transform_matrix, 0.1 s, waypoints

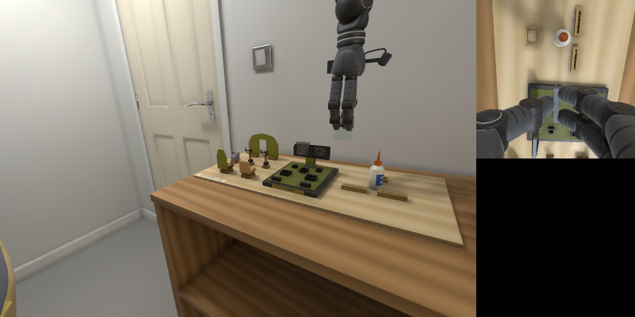R 794 -270 178, -3 0 -100, -100 4 3, 2, tips 0 -13 177, 15 11 179, -15 13 178. Base. Camera 170 -375 277, 77 57 -30, 57 -82 -7
matrix: -0.043 -0.998 -0.035 0.794 -0.999 0.044 -0.002 -0.270 0.004 0.035 -0.999 0.178; gripper: 0.002; thumb: 0.000 -0.013 0.177; index: 0.015 0.011 0.179; middle: -0.015 0.013 0.178
base: 0.000 0.000 0.000

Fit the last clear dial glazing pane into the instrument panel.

matrix: -0.044 -0.999 -0.002 0.816 -0.999 0.044 0.002 -0.211 -0.002 0.002 -1.000 0.172; gripper: 0.000; thumb: 0.000 -0.002 0.173; index: 0.015 0.001 0.175; middle: -0.015 0.007 0.176
